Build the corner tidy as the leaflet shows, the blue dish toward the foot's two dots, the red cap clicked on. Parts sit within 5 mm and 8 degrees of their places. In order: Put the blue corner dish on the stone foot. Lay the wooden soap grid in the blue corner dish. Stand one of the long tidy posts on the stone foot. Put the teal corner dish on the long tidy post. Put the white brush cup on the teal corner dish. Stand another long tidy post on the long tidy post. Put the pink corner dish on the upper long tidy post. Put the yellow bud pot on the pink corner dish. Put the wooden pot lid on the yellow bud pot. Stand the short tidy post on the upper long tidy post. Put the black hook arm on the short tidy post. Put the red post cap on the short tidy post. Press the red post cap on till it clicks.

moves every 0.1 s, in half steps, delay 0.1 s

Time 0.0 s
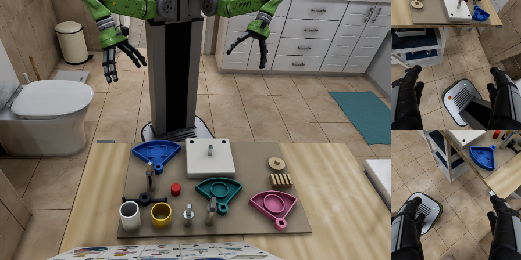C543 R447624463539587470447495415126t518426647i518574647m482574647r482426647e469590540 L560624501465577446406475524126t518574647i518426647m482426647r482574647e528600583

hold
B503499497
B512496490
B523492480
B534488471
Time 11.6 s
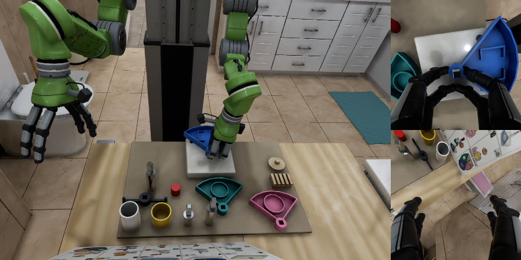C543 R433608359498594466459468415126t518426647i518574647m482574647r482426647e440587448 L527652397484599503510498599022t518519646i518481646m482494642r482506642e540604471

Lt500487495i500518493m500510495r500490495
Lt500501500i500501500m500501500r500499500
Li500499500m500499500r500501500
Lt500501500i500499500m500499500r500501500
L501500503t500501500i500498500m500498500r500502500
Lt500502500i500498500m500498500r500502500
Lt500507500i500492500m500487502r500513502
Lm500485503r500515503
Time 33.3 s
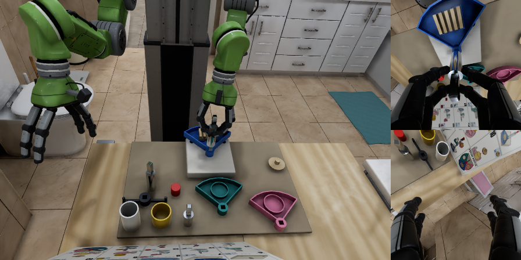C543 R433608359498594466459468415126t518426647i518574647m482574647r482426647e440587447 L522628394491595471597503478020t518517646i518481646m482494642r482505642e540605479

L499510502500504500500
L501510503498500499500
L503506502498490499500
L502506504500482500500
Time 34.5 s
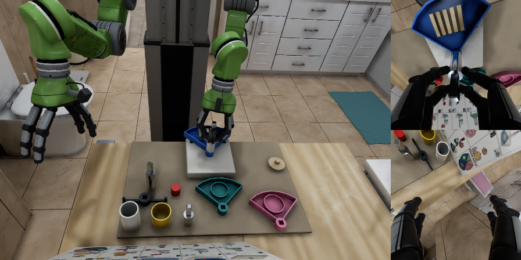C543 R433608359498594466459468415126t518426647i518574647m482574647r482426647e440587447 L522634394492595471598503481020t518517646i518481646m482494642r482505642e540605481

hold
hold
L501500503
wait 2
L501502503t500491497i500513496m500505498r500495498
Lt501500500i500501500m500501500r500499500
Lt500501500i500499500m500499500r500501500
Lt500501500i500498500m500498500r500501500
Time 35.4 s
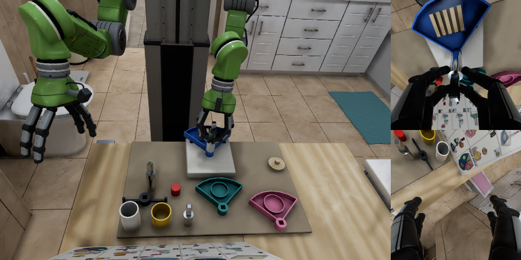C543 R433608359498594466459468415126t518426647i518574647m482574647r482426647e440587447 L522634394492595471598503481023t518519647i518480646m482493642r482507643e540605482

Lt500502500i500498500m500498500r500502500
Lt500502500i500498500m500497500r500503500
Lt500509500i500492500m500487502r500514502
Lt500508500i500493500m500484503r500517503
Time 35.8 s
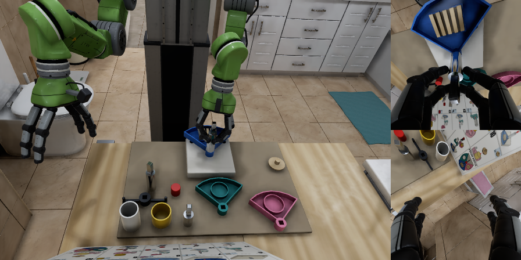C543 R433608359498594466459468415126t518426647i518574647m482574647r482426647e440587447 L522634394492595471598503481033t518525647i518475646m482486643r482514643e540605482

Lt500506500i500495500m500485503r500516503
Lm500490503r500510502
hold
Lm500497501r500503501
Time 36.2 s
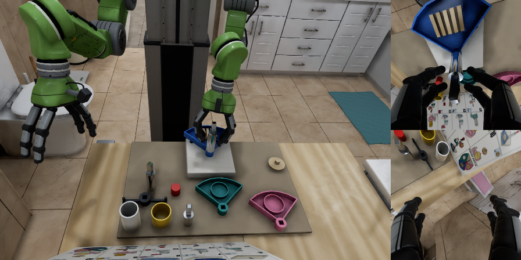C543 R433608359498594466459468415126t518426647i518574647m482574647r482426647e440587447 L522634394492595471598503481040t518528647i518472647m482473647r482527646e540605482

hold
hold
L501478503m500499500
L501456503
L502438501
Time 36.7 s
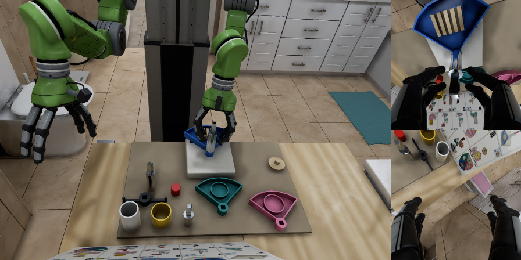C543 R433608359498594466459468415126t518426647i518574647m482574647r482426647e440587447 L522630394492595470598503481040t518528647i518472647m482472647r482528647e540605480

L502430501
L502440501
L500458500
L500478500
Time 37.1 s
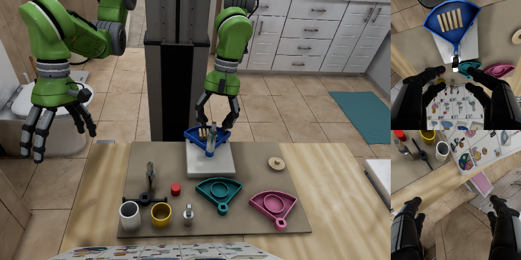C543 R433608359498594466459468415126t518426647i518574647m482574647r482426647e440587447 L522617394492595470598502481040t518528647i518472647m482472647r482528647e539601475

hold
L501498503
hold
L501498503t500497500i500503500m500503500r500497500
L502492497502494501500t500497499i500504499m500504499r500496499
L504486488503486499500t500492498i500512497m500512497r500488497
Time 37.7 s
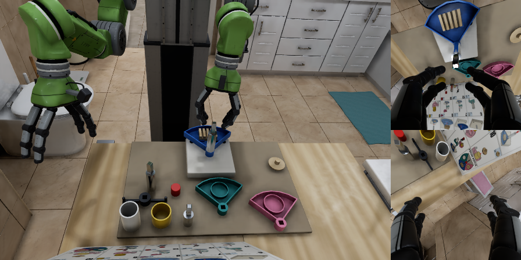C543 R433608359498594466459468415126t518426647i518574647m482574647r482426647e440587447 L522616394492595471598503481038t518527647i518473646m482473647r482527646e539600474

L507488476504478501500t500499500i500501500m500501500r500499500
Re501502498 L509496465506470502500t500493499i500509498m500509498r500491498e495478465
L511502459506466502500t500502501i500496502m500496502r500504502
L511504459506464502500
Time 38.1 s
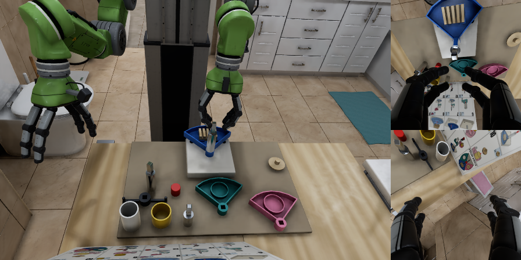C543 R433608359497594466459468415126t518426647i518574647m482574647r482426647e440587447 L524615387496596474600504499025t518521646i518480645m482480645r482520645e537596466

L512508457504464501500
L512508457504464498500
L511510459504464498500
L510512461503464499500r500501500
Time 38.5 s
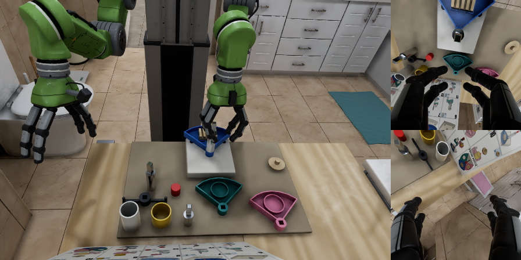C543 R433608359498594466459468415126t518426647i518574647m482574647r482426647e440587447 L527617377504598479595503530032t518524646i518476647m482476647r482524647e536593457

L512516462503464499500
L512516462501464498500
L512518462499464497500
L511520464499464497500
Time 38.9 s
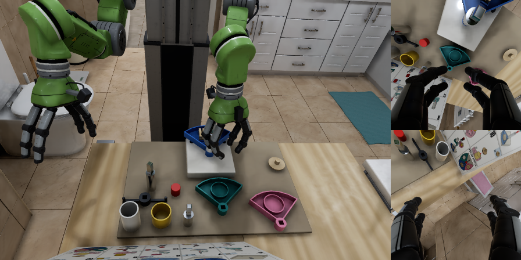C543 R433608359498594466459468415126t518426647i518574647m482574647r482426647e440587447 L529621369509598483586501552032t518524646i518476647m482476647r482524647e535590449

L511522464499464497500
L511522464499464497500
L508526467498464496500
L509528470498464496500
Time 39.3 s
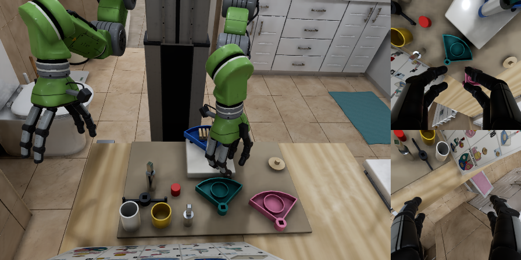C543 R433608359498594466459468415126t518426647i518574647m482574647r482426647e440587447 L531626361516598487568499573032t518524646i518476647m482476647r482524647e533587441

L509532470498464496500
L508534471496464495500
L507536476495464494500
L506538480495464494500
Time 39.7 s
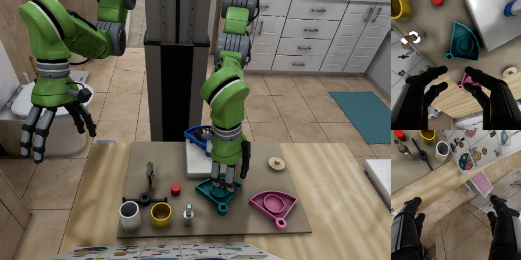C543 R433608359498594466459468415126t518426647i518574647m482574647r482426647e440587447 L533633354523597491546497589032t518524646i518476647m482476647r482524647e532584434

L503540485493466495500
L501540488493468495500
L501532496496474495500
L501524498497480498500
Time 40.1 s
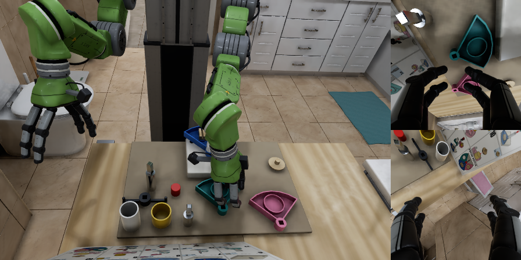C543 R433608359498594466459468415126t518426647i518574647m482574647r482426647e440587448 L534642350528596495522499598032t518524646i518476647m482476647r482524647e530582429

L500516500497488498500
L501508503497492498500
L501502503
hold
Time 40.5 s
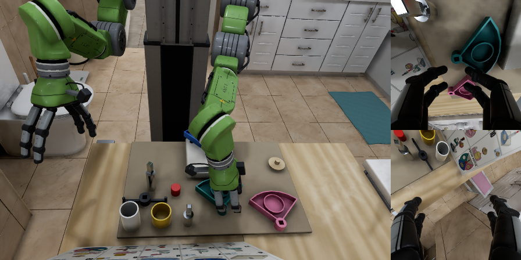C543 R433608359498594466459468415126t518426647i518574647m482574647r482426647e440587448 L534645350531595496513500599032t518524646i518476647m482476647r482524647e530582429

hold
hold
hold
L501518503
L502536504
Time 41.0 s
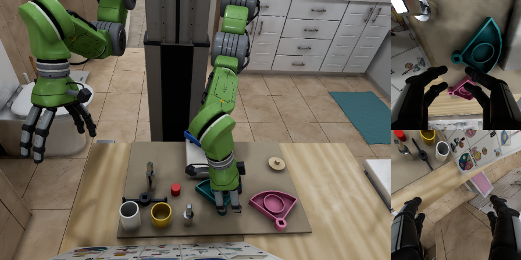C543 R433608359498594466459468415126t518426647i518574647m482574647r482426647e440587447 L534646350530595496513500599032t518524646i518476647m482476647r482524647e530582429

L502544504
L501544503
L501534503
L501520503
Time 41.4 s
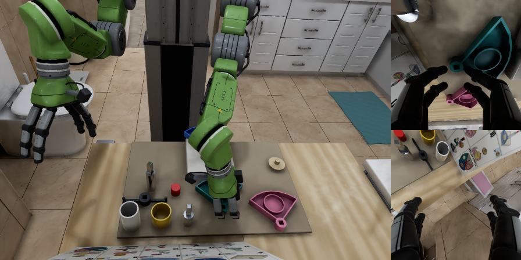C543 R433608359498594466459468415126t518426647i518574647m482574647r482426647e440587448 L534655350531595496513500599032t518524646i518476647m482476647r482524647e529582427

L501508503
hold
L501498503
hold
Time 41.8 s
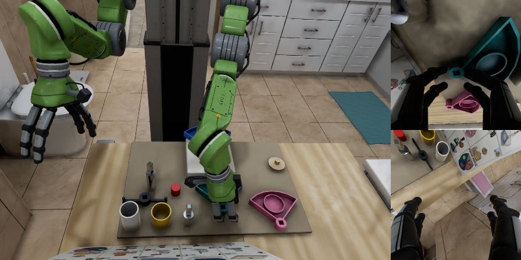C543 R433608359498594466459468415126t518426647i518574647m482574647r482426647e440587448 L534657350531595496513500599032t518524646i518476647m482476647r482524647e530582427

Lt500498500i500503500m500503500r500497500
L502498501t500492500i500505500m500505500r500495500
Lt500490500i500505500m500505500r500495500
Lt500499500i500505500m500506500r500495500
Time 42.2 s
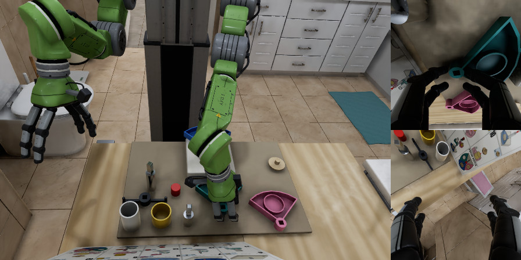C543 R433608359498594466459468415126t518426647i518574647m482574647r482426647e440587448 L534657350530595496513500599025t518520647i518479647m482480647r482521647e530582427

Lt500503500i500501500m500506500r500495500
Lt500498499i500504499m500502499r500498499
Lt500487496i500514495m500512495r500488495
Lt500478492i500526488m500522489r500477489
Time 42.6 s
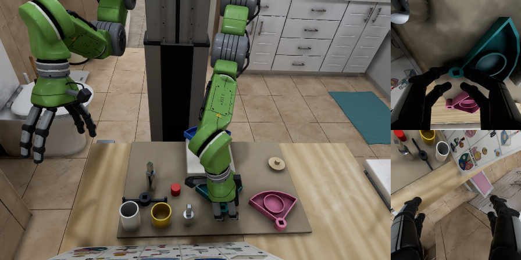C543 R433608359498594466459468415126t518426647i518574647m482574647r482426647e440587447 L534657350530595496513500599023t518519647i518480647m482488644r482513644e530582427

L501496503t500475489i500534483m500528485r500472485
L501482503500502500500m500520489r500480489
L501464503502504501500t500476489i500535482
L502454504503514502500i500534483
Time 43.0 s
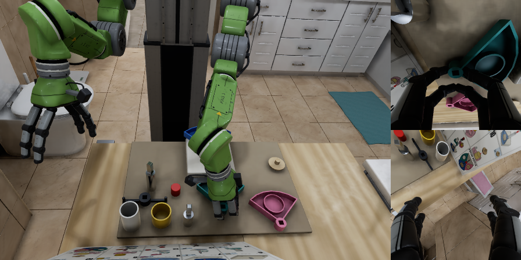C543 R433608359498594466459468415126t518426647i518574647m482574647r482426647e440587447 L534654350530595496515500599021t518518646i518480646m482495641r482506641e530582428

L502450504504526505500r500482491
L501444506504532505500
L502440508504536505500
L499438512504538505500
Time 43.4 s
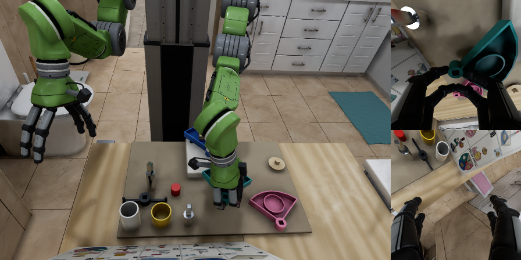C543 R433608359498594466459468415126t518426647i518574647m482574647r482426647e440587448 L534642351525596491537499593021t518517646i518480646m482495642r482505642e532584433

L498438513504536505500
L497440515504536505500
L498442518502538504500
L497442522502538504500e505506513
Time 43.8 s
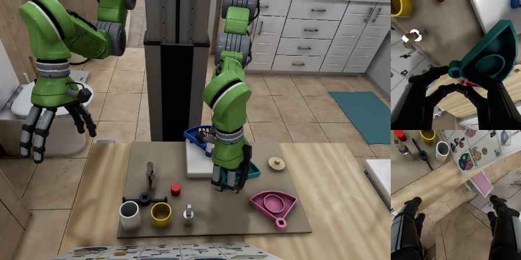C543 R433608359498594466459468415126t518426647i518574647m482574647r482426647e440587447 L533629354519597486561499579021t518517646i518480646m482495642r482505642e533585437

L495442525503538502500
L492446529502538501500
L491448535501538503500
L489454541499538502500
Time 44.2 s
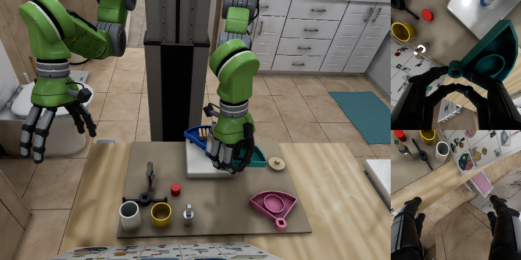C543 R433608359498594466459468415126t518426647i518574647m482574647r482426647e440587447 L531616360511598481583501556021t518517646i518480646m482495642r482505642e534586442

L488458545499538502500
L485466550500536500500
L485470553500536500500
Re499502497 L483478556497538501500e505496549
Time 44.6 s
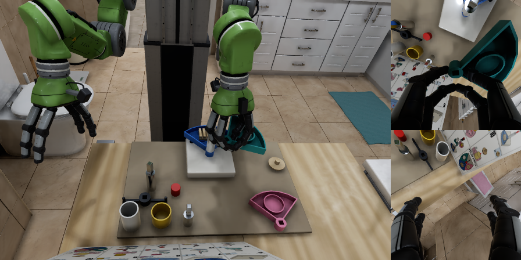C543 R433608359498594466459468415126t518426647i518574647m482574647r482426647e440587447 L528610369506597477594502534021t518517646i518480646m482495642r482505642e535587450

L484486559497538501500
L482496561497538498500
L484502559497538498500
L483510556496536499500
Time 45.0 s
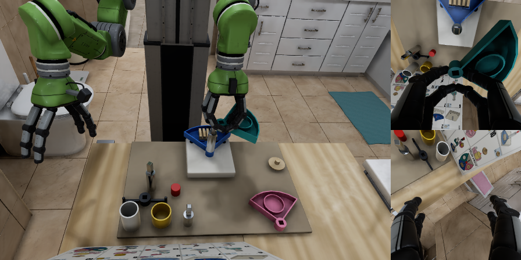C543 R433608359498594466459468415126t518426647i518574647m482574647r482426647e440588447 L524608382500596473600501506021t518517646i518480646m482495642r482505642e536589463

Re499502497 L486516551496532499500e509516557
L490518539497526498500
L493516524498518499500
L496514512500510500500
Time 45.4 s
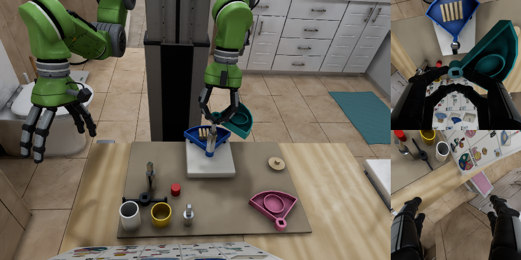C543 R433608359498594466459468415126t518426647i518574647m482574647r482426647e440588447 L522611390495595470599500486021t518517646i518480646m482495642r482505642e538593472

L498510506500506500500
hold
hold
hold
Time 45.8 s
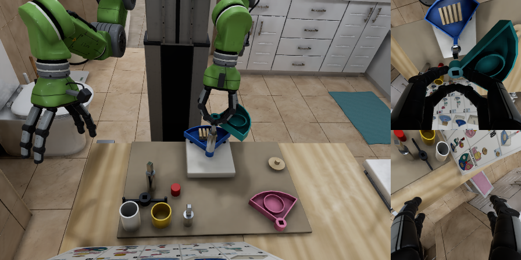C543 R433608359498594466459468415126t518426647i518574647m482574647r482426647e440588447 L521613390495595470599500484021t518517646i518480646m482495642r482505642e538594473

L503502514499498497500
L504506522499494497500
L504508519
L502510511501498498500
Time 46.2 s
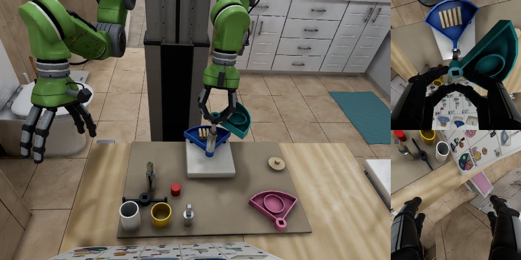C543 R433608359498594466459468415126t518426647i518574647m482574647r482426647e440588447 L522614394497595470599499486021t518517646i518480646m482495642r482505642e539594477

L501510506
L501510503
L501508503
L501510503
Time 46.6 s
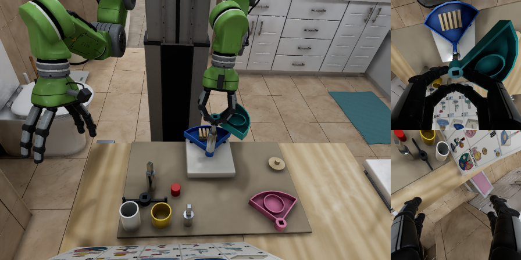C543 R433608359498594466459468415126t518426647i518574647m482574647r482426647e440588447 L522616394497596470599499486021t518517646i518480646m482495642r482505642e539595477

L501516503
L501524503
L500530500
L500532500
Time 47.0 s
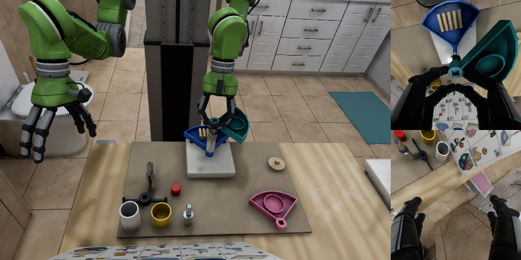C543 R433608359498594466459468415126t518426647i518574647m482574647r482426647e440588447 L522622394497596471599499486021t518517646i518480646m482495642r482505642e539597479

L501528503
L501520503
L501510503
hold
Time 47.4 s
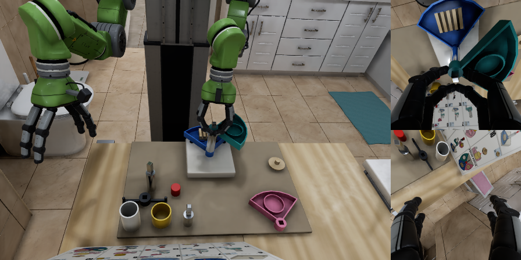C543 R433608359498594466459468415126t518426647i518574647m482574647r482426647e440588447 L522626394497596470599499486021t518517646i518480646m482495642r482505642e540598481

hold
Lt500487496i499518494m500509496r500491496
Lt501500500i500501500m500501500r500499500
Lt500501500i500499500m500499500r500501500
Lt500501500i500498500m500499500r500501500
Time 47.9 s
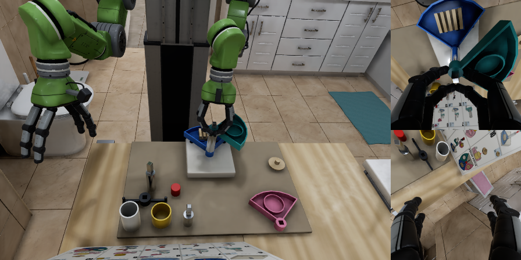C543 R433608359498594466459468415126t518426647i518574647m482574647r482426647e440588447 L522626394497596471599499486025t518520647i518478647m482493642r482507643e540598481

Lt500501499m500498499r500502499
Lt500502500i500498500m500498500r500502500
Lt500507500i500494500m500488502r500512502
Lt500508500m500486504r500514504
Li500497500m500486504r500514504
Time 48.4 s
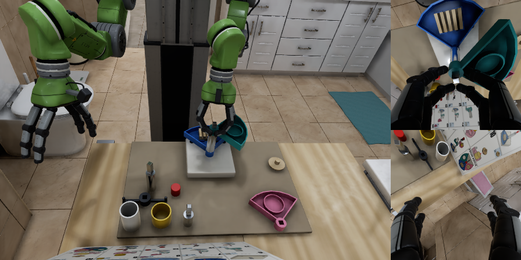C543 R433608359498594466459468415126t518426647i518574647m482574647r482426647e440588447 L522626394497596471599499486035t518525647i518474647m482484644r482516644e540598481

Lt500501499i500501499m500491502r500509502
Lt500498500i500502500m500495501r500505501
hold
hold
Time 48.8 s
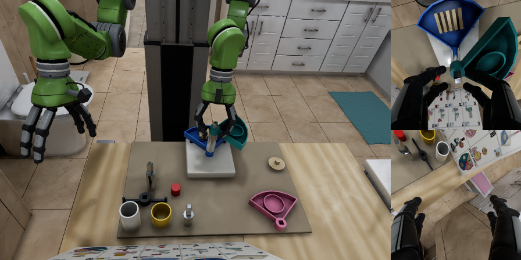C543 R433608359498594466459468415126t518426647i518574647m482574647r482426647e440588447 L522626394497596470599499486035t518526647i518474647m482476646r482524646e540598481

R506500499501492503500t500505500i500495500m500495500r500505500 L501478503m500499500r500501500
R513502495501484506500t500511500i500489500m500489500r500511500 L501456498
R518504491500476507500t500512500i500489500m500489500r500511500 L506446480498498499500
R522506489500470510500t500510500i500489500m500489500r500511500 L517444458499496497500
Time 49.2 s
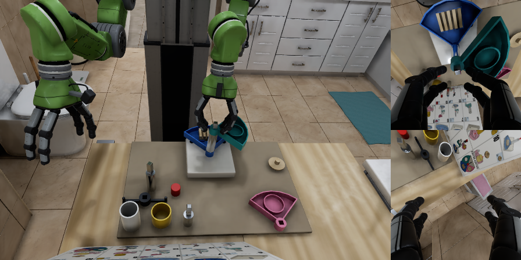C543 R436609357498594466472467410109t518437647i518563647m482563647r482437647e440588446 L523617391498595470599498487035t518526647i518475647m482475646r482525646e539596477

R526508487499466512500t500507500i500489500m500489500r500511500 L542454446501496496500
R527508485499464512500t500505500i500489500m500489500r500511500 L567466442499496494500
R527510485499464512500t500505500i500489500m500489500r500511500 L586474450499496494500
R526510487499464512500t500506500i500489500m500489500r500511500 L594478458499496494500
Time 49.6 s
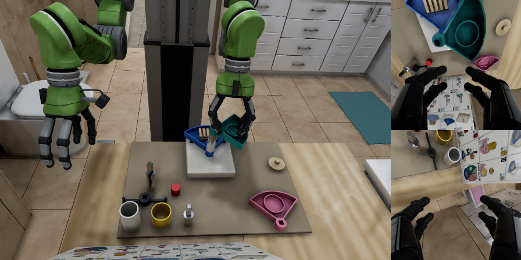C543 R441611353499594465500465406090t518445647i518550647m482550647r482450647e442589444 L538611379502595470599495490035t518526647i518475647m482475646r482525646e539592464

R528508488499464512500t500507500i500489500m500489500r500511500 L599482469497496493500e520494460
R527508489499464512500t500508500i500489500m500489500r500511500e508498491 L600484474497496493500e526500459
R525508488499464512500t500508500i500496500m500496500r500504500 L602486478498496492500
R525510485499464512500t500509500i500496500m500496500r500504500 L602486483498496492500
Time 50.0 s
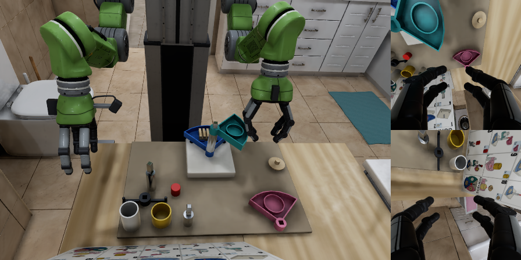C543 R447613351500594465525467409071t518453647i518540647m482540647r482460647e444589442 L557608373506595470599491492035t518526647i518475647m482475646r482525646e545590456

R525510485498464511500t500509500 L603492488499494494500
R526512487498464511500t500501500i500492499m500492499r500508499 L602492493499494494500
R525510488499466512500t500512498i500476495m500476495r500524495 L604496501498496492500
R523510487499466512500t500503499i500497499m500497499r500503499 L602500510498496492500
